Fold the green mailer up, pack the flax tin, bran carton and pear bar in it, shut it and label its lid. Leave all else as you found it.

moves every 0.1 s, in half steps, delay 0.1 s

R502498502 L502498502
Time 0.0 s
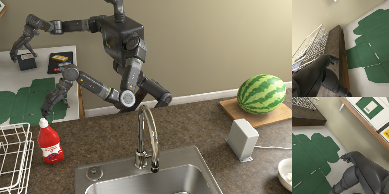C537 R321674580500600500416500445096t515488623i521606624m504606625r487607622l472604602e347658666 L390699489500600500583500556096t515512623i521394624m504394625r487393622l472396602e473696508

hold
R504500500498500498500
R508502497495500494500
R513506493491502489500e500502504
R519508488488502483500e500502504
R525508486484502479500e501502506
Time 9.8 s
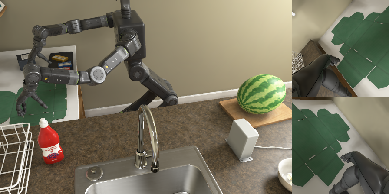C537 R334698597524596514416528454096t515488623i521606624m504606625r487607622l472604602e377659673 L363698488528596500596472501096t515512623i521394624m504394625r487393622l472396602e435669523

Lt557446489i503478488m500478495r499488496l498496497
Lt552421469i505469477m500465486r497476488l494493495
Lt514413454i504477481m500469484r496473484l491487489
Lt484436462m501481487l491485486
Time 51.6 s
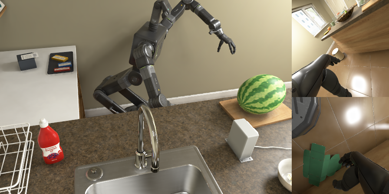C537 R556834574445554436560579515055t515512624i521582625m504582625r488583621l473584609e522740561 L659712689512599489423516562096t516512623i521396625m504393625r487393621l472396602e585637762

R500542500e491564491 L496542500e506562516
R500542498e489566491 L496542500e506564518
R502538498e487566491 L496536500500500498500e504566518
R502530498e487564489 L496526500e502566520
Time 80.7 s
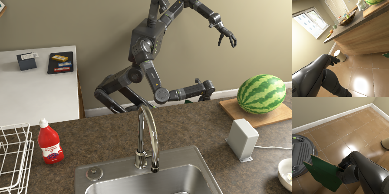C537 R595767585454589494569540560000t515539624i521551625m504550625r487549621l472549610e526724558 L658697690515598489424519562096t516512623i521396625m504393625r487393621l472396602e582632766

R498458500e499448512 L498458500e499456494
R498456500500500500500e499448512 L500456500500500500500e499456494
R498454500e501448512 L500454500e499458494
R498456500500500502500e501450514 L500456498500500502500e499458494
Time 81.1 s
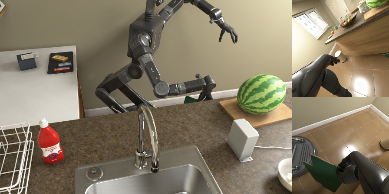C537 R595759585454589494569540560000t515539624i521551625m504550625r487549621l472549610e526714560 L658689690515598489424519562096t516512623i521396625m504393625r487393621l472396602e582623765

R498462500e501452514 L498462500e501460494
R498470500e499456514 L498470500e501464494
R498480498e499470510 L498480500e502476498
Re499488508 Le504492498
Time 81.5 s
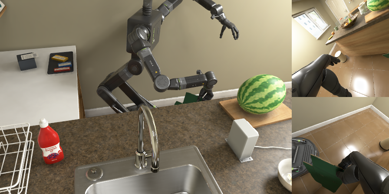C537 R594751585453588494569540560000t515539624i521551625m504550625r487549621l472549610e526704562 L659681690514598489423518562096t516512623i521396625m504393625r487393621l472396602e582615764

R498496500 L498498500
Rm500495497
hold
hold
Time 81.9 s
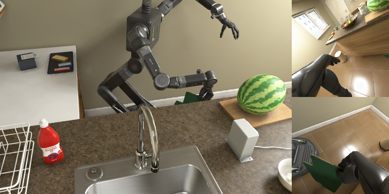C537 R594751585453588494569540560000t515539624i521551625m504550625r487549621l472549610e526703564 L659681689514598489423518562096t516512623i521396625m504393625r487393621l472396602e582614764

hold
L498496498
hold
hold
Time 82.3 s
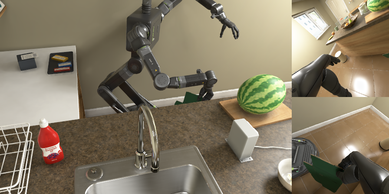C537 R594751585453588494569540560000t515539624i521551625m504550624r487549621l472549610e526703563 L659681689514598489423518562096t516512623i521396625m504393625r487393621l472396602e582614764

hold
hold
hold
hold
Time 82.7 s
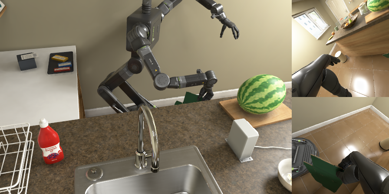C537 R594751585453588494569540560000t515539624i521551625m504550624r487549621l472549610e526703563 L659681689514598489423518562096t516512623i521396625m504393625r487393621l472396602e582614764

hold
hold
hold
hold
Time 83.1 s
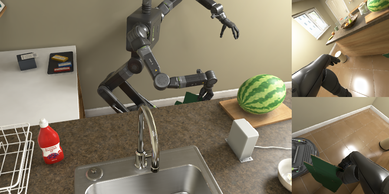C537 R594751585453588494569540560000t515539624i521551625m504550624r487549621l472549610e526703563 L659681689514598489423518562096t516512623i521396625m504393625r487393621l472396602e582614764

hold
hold
hold
hold
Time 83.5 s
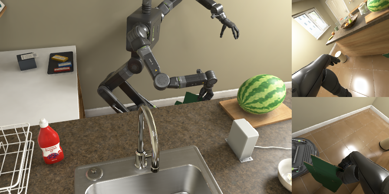C537 R594751585453588494569540560000t515539624i521551625m504550624r487549621l472549610e526703563 L659681689514598489423518562096t516512623i521396625m504393625r487393621l472396602e582614764

hold
hold
hold
hold
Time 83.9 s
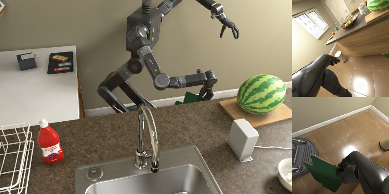C537 R594751585453588494569540560000t515539624i521551625m504550624r487549621l472549610e526703563 L659681689514598489423518562096t516512623i521396625m504393625r487393621l472396602e582614764

hold
hold
hold
hold
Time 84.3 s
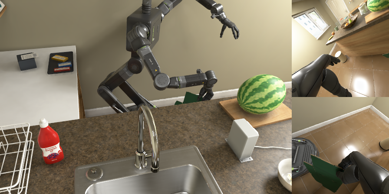C537 R594751585453588494569540560000t515539624i521551625m504550624r487549621l472549610e526703563 L659681689514598489423518562096t516512623i521396625m504393625r487393621l472396602e582614764

hold
hold
hold
hold
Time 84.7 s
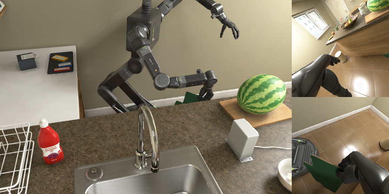C537 R594751585453588494569540560000t515539624i521551625m504550624r487549621l472549610e526703563 L659681689514598489423518562096t516512623i521396625m504393625r487393621l472396602e582614764

hold
hold
hold
hold
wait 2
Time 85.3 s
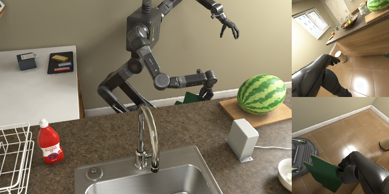C537 R594751585453588494569540560000t515539624i521551625m504550624r487549621l472549610e526703563 L659681689514598489423518562096t516512623i521396625m504393625r487393621l472396602e582614764

hold
hold
hold
hold
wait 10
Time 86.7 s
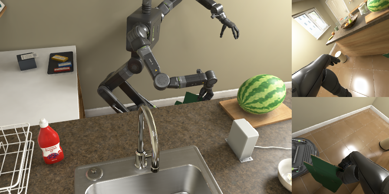C537 R594751585453588494569540560000t515539624i521551625m504550624r487549621l472549610e526703563 L659681689514598489423518562096t516512623i521396625m504393625r487393621l472396602e582614764

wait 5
B501500498
B505501488
B513503471
B521504454
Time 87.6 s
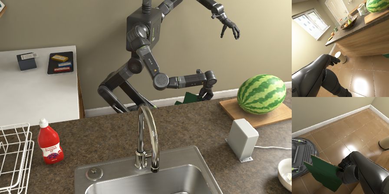C537 R593750582453588495570540558000t515539624i521551625m504550624r487549621l472549610e525703563 L660680686514598488425518564096t516512623i521396625m504393625r487393621l472396602e584614763

B526505443
B527505440
B525505445
B519504457
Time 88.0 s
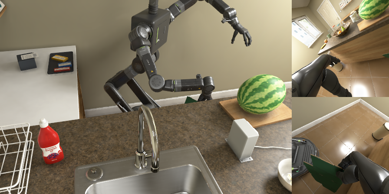C537 R589751566453588503579541546000t515539624i521551625m504550624r487549621l472549610e518703559 L673681656511598486437518575096t516512623i521396625m504393625r487393621l472396602e608614747

B511502474
hold
hold
hold
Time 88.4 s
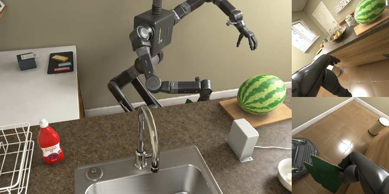C537 R586751560453588506582540541000t515539624i521551625m504550624r487549621l472549610e514703556 L675681644511598486442518579096t516512623i521396625m504393625r487393621l472396602e619614736

hold
hold
hold
hold
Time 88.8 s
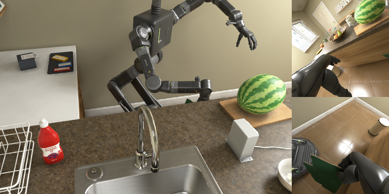C537 R586751560453588506582540541000t515539624i521551625m504550624r487549621l472549610e514703557 L675681645511598486442518579096t516512623i521396625m504393625r487393621l472396602e619614736

hold
hold
hold
R498498500
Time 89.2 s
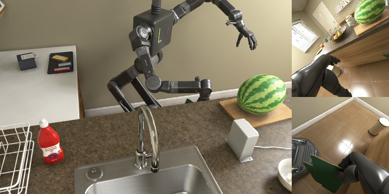C537 R586750560453588506582540541000t515539624i521551625m504550624r487549621l472549610e514703557 L675681645511598486442518579096t516512623i521396625m504393625r487393621l472396602e619614736

hold
hold
L501496508500498500500
L506496522500496500500
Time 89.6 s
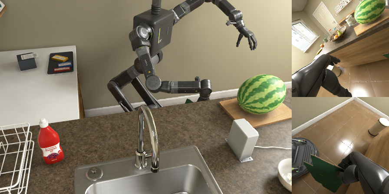C537 R586751560453588506582540541000t515539624i521551625m504550624r487549621l472549610e514703557 L675681645511598486441518579096t516512623i521396625m504393625r487393621l472396602e619614736

L514496541500492502500
L520496558500490504500
L523496576499486506500e484514546
L525500592499484508500e479518554
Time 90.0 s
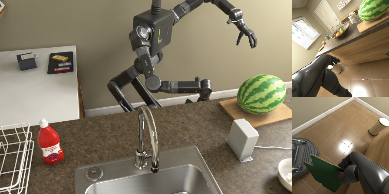C537 R586751560453588506582540541000t515539624i521551625m504550624r487549621l472549610e514703557 L678680653510599486437517576096t516512623i521396625m504393625r487393621l472396602e618616741

L522504604497482510500e476528563
Rt501534482i498477488m501496498 L515514613497482514500e472540569
L505522616494482519500e469552573
L495534615490486523500e465562574
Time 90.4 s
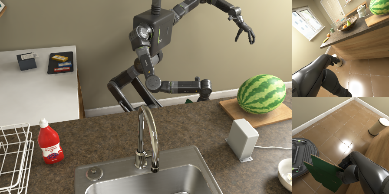C537 R586751560453588506582540541000t515539624i521551625m504550624r487549621l472549610e514703557 L682683674503599485427513567096t516512623i521396625m504393625r487393621l472396602e613621754

L484544606486488525500e462570570
L471556595483492528500e462582564
L457564574477498530500e463598556
L445570551471504533500e462608546
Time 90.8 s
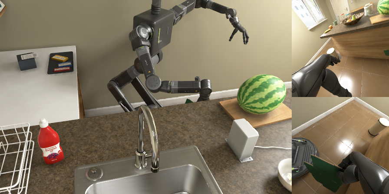C537 R586750560453588506582540541000t514539624i520551625m504551624r487549621l472549610e514703557 L678692694487596474420506560096t516512623i521396625m504393625r487393621l472396602e606635768

L438570528467510531500e463614530
L449566513464510526500e469618517
L479562512464502518500e476626500
L513558513467494509500e486624481
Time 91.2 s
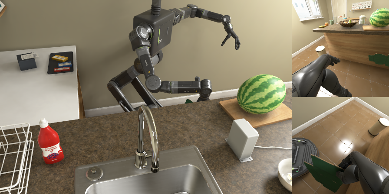C537 R586750560453588506582540541000t514539624i520551625m504551624r487549621l472549610e514703556 L667706699468583454423505563096t516512623i521396625m504393625r487393621l472396602e599658775

L529566507471492507500e495622464
L531568485471494507500e505616445
L522568460473498507500e512606433
L514564434473502509500e517594422
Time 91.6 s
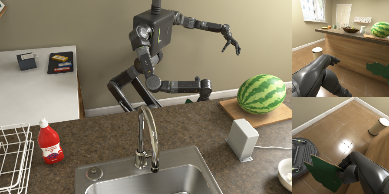C537 R586750560453588506582540541000t514539624i520551625m504551624r487549621l472549610e514703557 L673718698466569436419513558096t516512623i521396625m504393625r487393621l472396602e597682769

L506558415475508508500e522582414
L501548401476510506500e525568409
L496536396480512504500e525554409
L490526396482514504500
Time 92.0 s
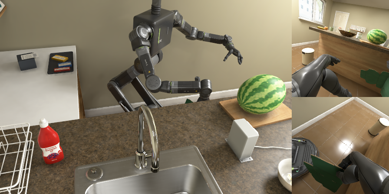C537 R586751560453588506582540541000t514539624i520551625m504551624r487549621l472549610e514703557 L674729680458555428422519560096t516512623i521396625m504393625r487393621l472396602e601699752

L486516399484514504500
L485508409486514503500
L487500423490512501500
L488498437492510501500
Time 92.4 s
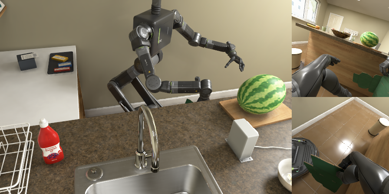C537 R586751560453588506582540541000t514539624i520551625m504551624r487549621l472549610e514703557 L671732661450546427428523565096t516512623i521396625m504393625r487393621l472396602e606705736

L490498455494508501500
L494498474
L497496490
hold
